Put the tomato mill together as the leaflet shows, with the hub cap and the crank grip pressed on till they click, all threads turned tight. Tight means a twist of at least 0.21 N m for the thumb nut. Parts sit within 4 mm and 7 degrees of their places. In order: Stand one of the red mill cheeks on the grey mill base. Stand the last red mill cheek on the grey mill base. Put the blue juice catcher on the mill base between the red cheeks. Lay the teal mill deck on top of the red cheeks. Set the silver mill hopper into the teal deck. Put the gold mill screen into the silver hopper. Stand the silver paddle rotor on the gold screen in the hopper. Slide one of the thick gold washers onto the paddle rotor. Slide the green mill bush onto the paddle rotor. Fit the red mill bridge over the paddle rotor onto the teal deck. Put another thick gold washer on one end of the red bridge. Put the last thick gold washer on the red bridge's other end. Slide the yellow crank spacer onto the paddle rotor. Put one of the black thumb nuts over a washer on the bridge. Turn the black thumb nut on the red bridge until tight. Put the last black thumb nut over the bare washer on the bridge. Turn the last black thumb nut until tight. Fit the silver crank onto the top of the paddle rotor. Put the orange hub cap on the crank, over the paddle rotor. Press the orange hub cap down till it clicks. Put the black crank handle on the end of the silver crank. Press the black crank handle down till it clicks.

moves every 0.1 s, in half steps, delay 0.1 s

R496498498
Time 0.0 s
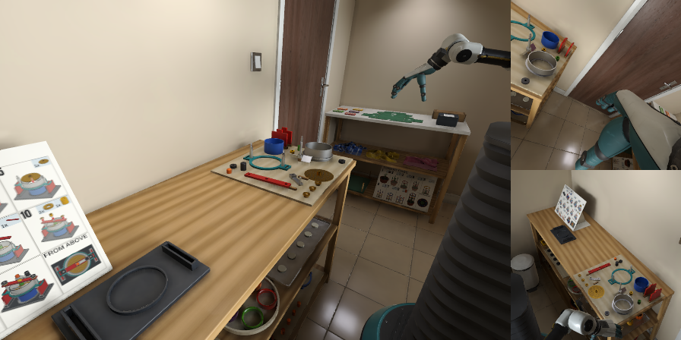C525 R664535520500600500429500570096t515488623i521606624m504606625r487607622l472604602e754499468

hold
Ri501500500r500489501l500498501
Ri502500500m501500500r500458494l502476507
Ri502500500m502500500r502437467l506446496
Rm502500500r503450448l507439468
Rl505462455
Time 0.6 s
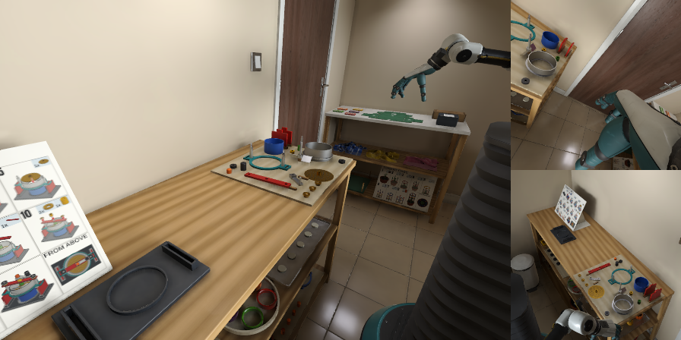C525 R664535520500600500429500570096t515488623i523605624m505606625r488549602l476562605e754499468

Rl501489465
Rl500500486
Rr500501495l501500495
R497496501l501501497
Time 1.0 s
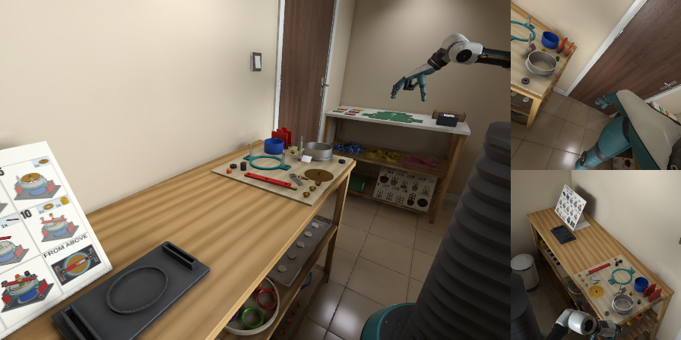C525 R664535520500600500429500570096t515488623i523606624m506606625r490539570l478538563e754499468

R500496504501498498500r500500498l501500499
R504494511502498496500r500500499l500501499
R509494519502496494500
R517494527503494493500
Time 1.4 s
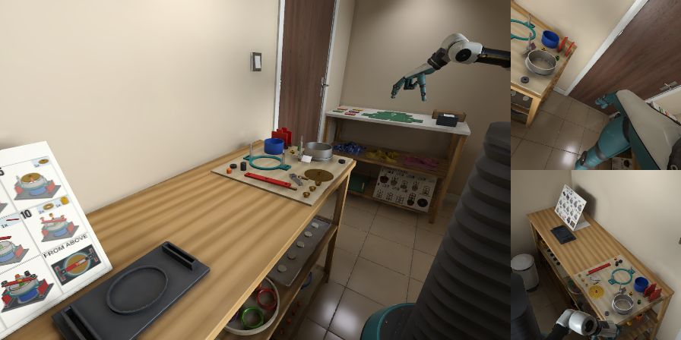C525 R665534521501600500428501569096t515488623i523606624m506606625r490540567l479538560e753501468

R523494534505490489500
R527492538506488487500
R528492541505484489500
R533492545505482489500
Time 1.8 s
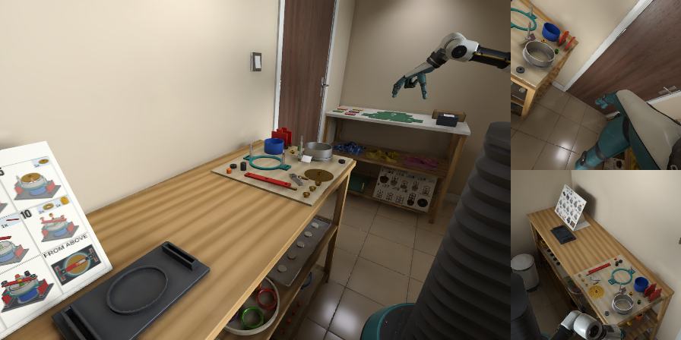C525 R671533529508600504423504564096t515488623i523606624m506606625r490540566l479539560e751503469

R536492544503480488500
R536492542501476487500
R535492539500472489500
R533496534501468492500
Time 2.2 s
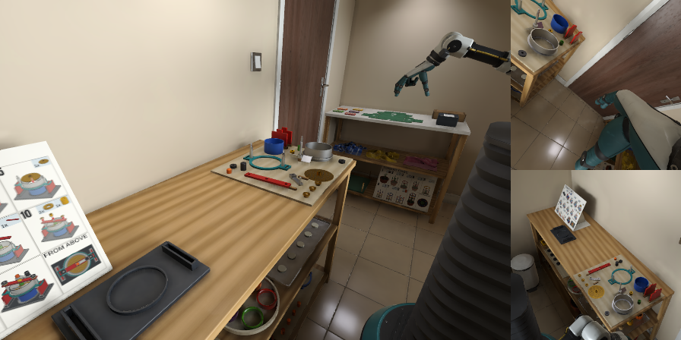C525 R680532539516598507413511548096t515488623i523606624m506606625r490540566l479539560e747506471

R529496530501466494500
R524496526502464496500
R518496523500462500500
R514498519501460503500
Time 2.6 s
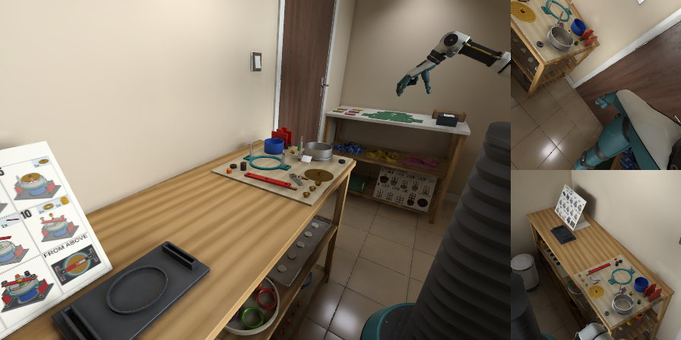C525 R685532545516598511405513528096t515488623i523606624m506606625r490540566l479539560e742508474

R509498515503460503500
R504496511504462506500
R499496508503464508500
R496496505503466508500
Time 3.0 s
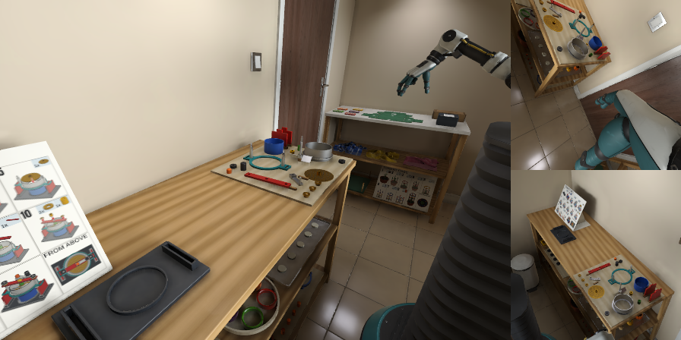C525 R686532549509598516400509501096t515488623i523606624m506606625r490540566l479539560e736509476

R494496504505468509500
R493494501505474509500
R494494499503478508500
R494494498503484508500
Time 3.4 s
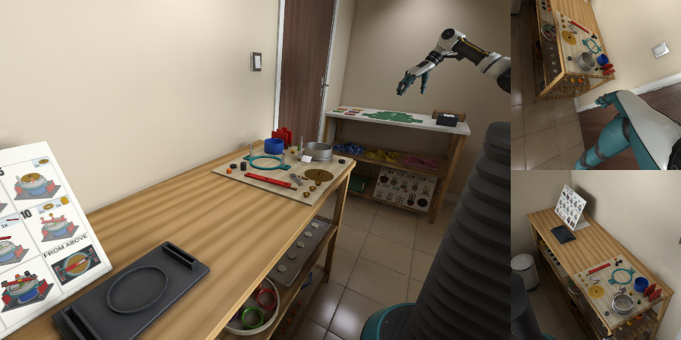C525 R684532550499598520402503480096t515488623i523606624m506606625r490540566l479539560e732509478

R496496498502490505500
hold
R499496497500498500500
R500496496
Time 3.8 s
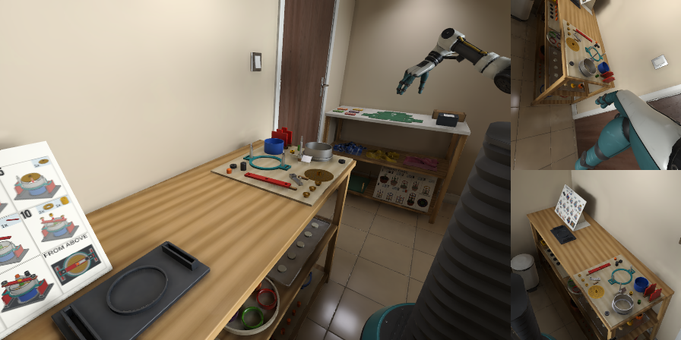C525 R684532551494598521404500473096t515488623i523606624m506606625r490540566l479539560e731509478

hold
hold
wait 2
R500494496
R501492494
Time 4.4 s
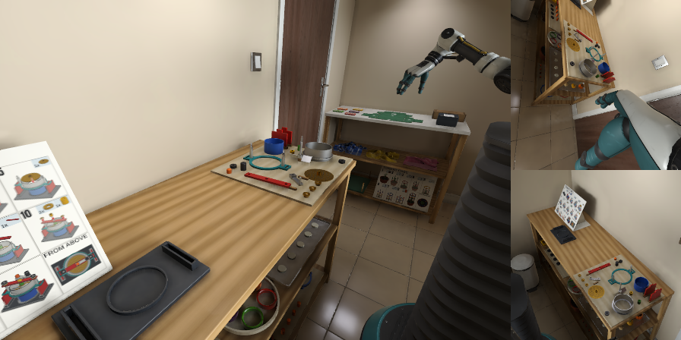C525 R684532550494598521404500473096t515488623i523606624m506606625r490540566l479539560e731509478

hold
hold
hold
B502500505
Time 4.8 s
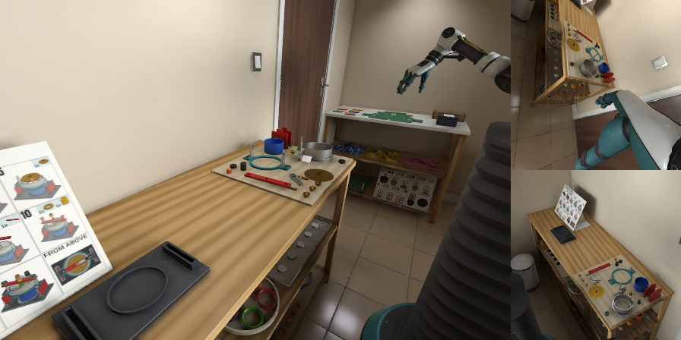C525 R684531550494598521404500473096t515488623i523606624m506606625r490540566l479539560e731509478

B510499519
B519499537
B527499552
B531499560
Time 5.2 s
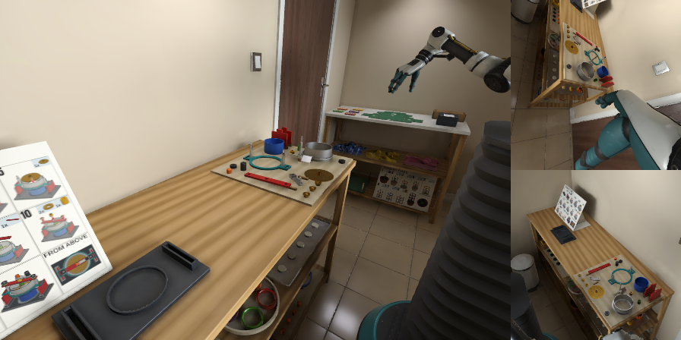C525 R658531556492598520407500462096t515488623i523606624m506606625r490540566l479539560e716509488

B530499557
B524499546
R507492490502500501500 B514499528
R512490488 B506499514
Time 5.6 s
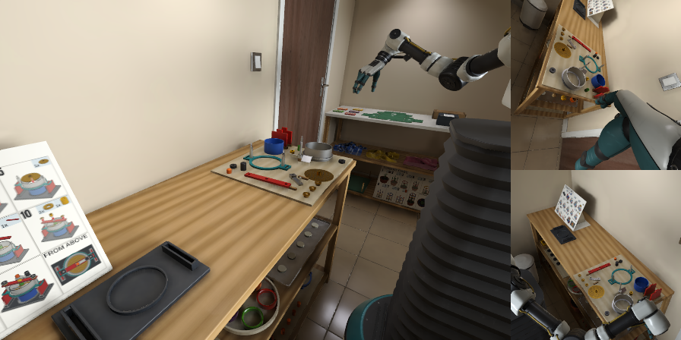C525 R629532560490598518412500452096t515488623i523606624m506606625r490540566l479539560e694509500

B508498517
B516495534
B524493551
B529492559
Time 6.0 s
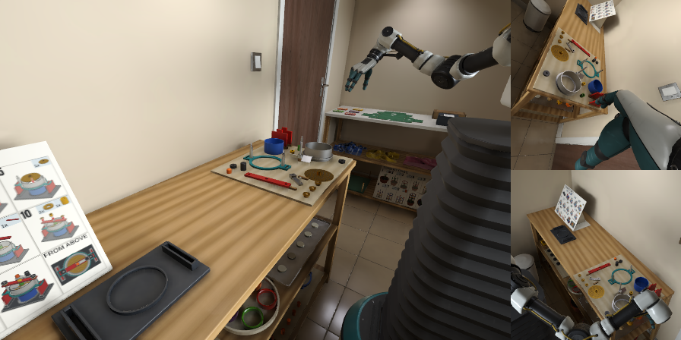C525 R613530559487597518417500444096t515488623i523606624m506606625r490540566l479539560e679509507

B530492558
B524493548
B515496531
B506498515
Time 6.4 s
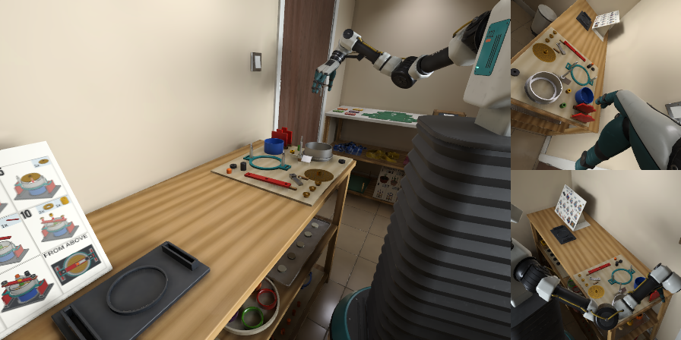C525 R577533560486598516426500433096t515488623i523606624m506606625r490540566l479539560e655509516

R517488490 B507497516
B514492532
B522488549
B527485558
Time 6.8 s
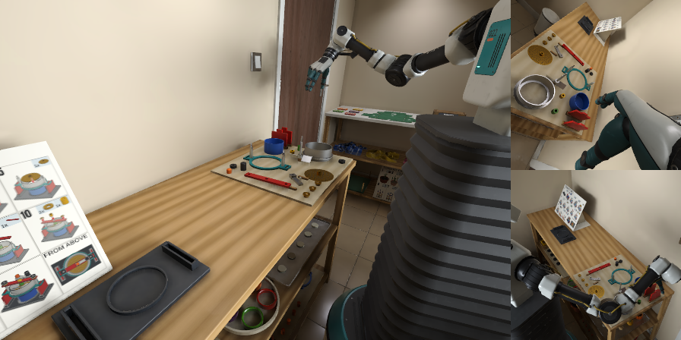C525 R558531556483597515433500426096t515488623i523606624m506606625r490540566l479539560e640509520

B528485558
B523488548
B514493530
hold
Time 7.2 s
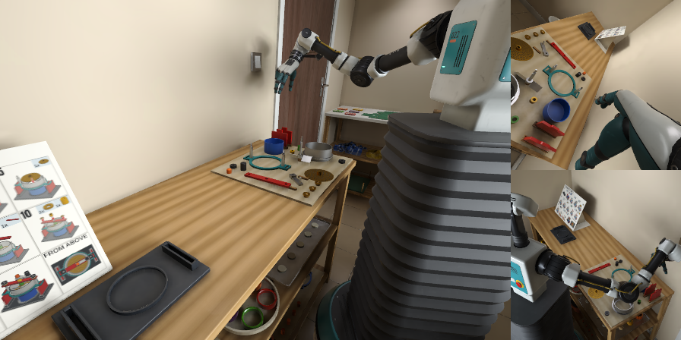C525 R530532551483598512443500418096t515488623i523606624m506606625r490540566l479539560e615509525

hold
hold
hold
hold
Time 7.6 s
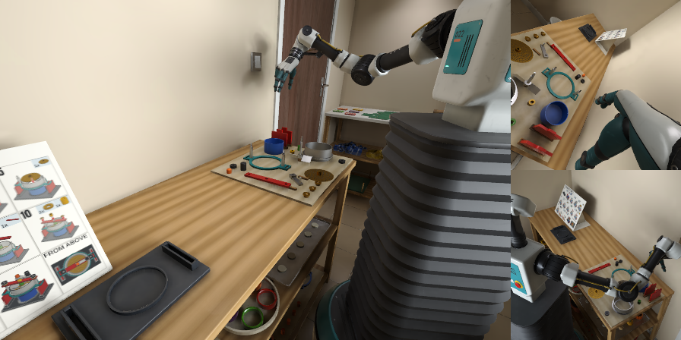C525 R533531550482598513442500418096t515488623i523606624m506606625r490540566l479539560e615509525

hold
hold
hold
hold
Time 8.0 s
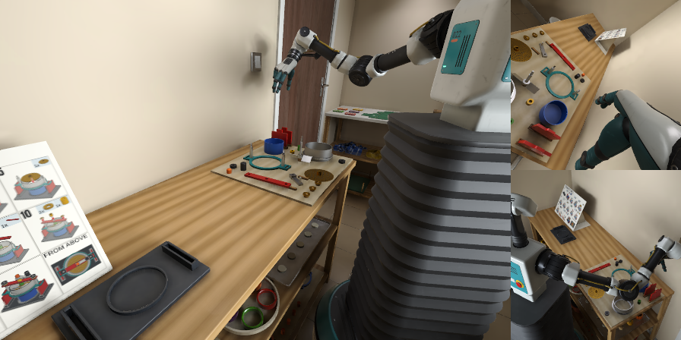C525 R532532551482598512442500418096t515488623i523606624m506606625r490540566l479539560e614509525

hold
R499528497497500497500t500503501i500496501m500496500
R497562497496498494500t500512501i500485501m500488500
R495584496496498494500m500488500
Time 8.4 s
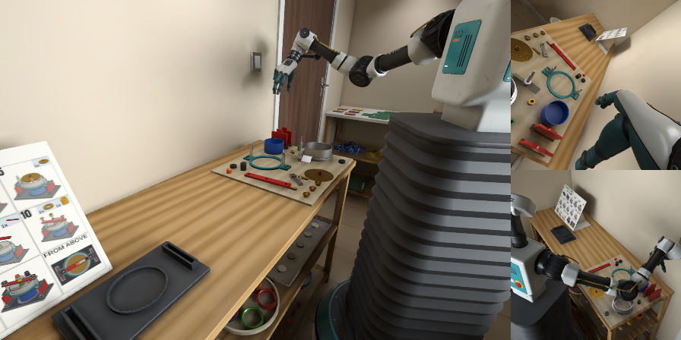C525 R532538550484598511443500418093t515492624i523599626m506601625r490540566l479539560e613511524

R499586497498500495500t500512500i501489500m500488500
R502582496497500497500t500511500i501489500m500488500
R503578497499500497500t500513500i500488500m500488500
R502574496t500513500i500489500m500488500
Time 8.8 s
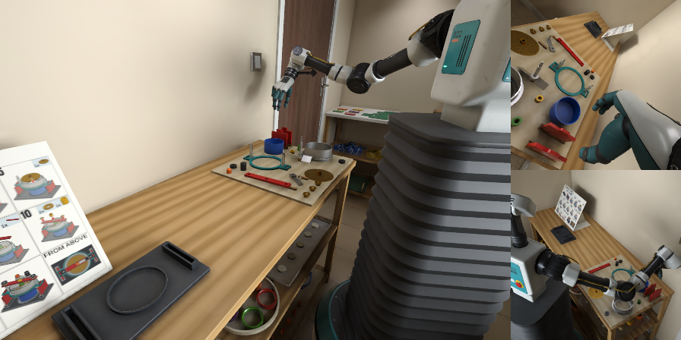C525 R531558551487599508443500418057t515510624i524580626m506583625r490540566l479539560e611517520

R502574496t500511500i500488500m500488500
R502570496t500510500i500488500m500488500
R501558498t500509500i500494500m500488500
R501530498t500510500i500494500m500495500
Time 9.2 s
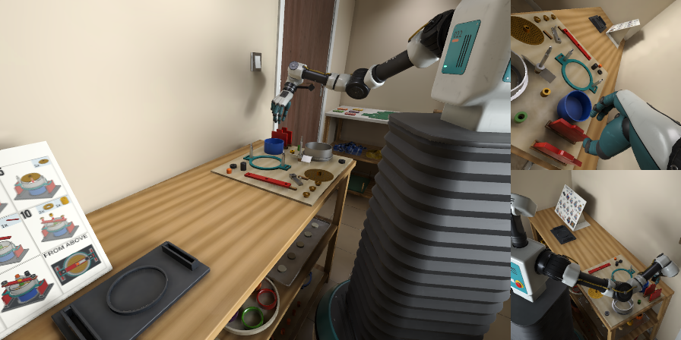C525 R531571551487599509443500418033t515521624i524569626m506570626r490540566l479539560e609522517

R502508496t500503500m500496500
Rt500504500
Rt500502499i500497499m500497499l500500499
Rt501508498i499496498m500495498r500500498l500500498
